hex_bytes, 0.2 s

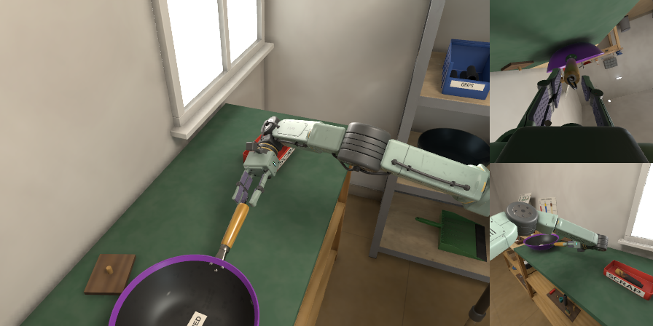R -25 717 756, -37 30 -88, 83 -32 -46, 36. Base. Camera 845, -3 62 79, 100 4 0

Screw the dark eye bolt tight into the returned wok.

80480080180B804373FFF800800800
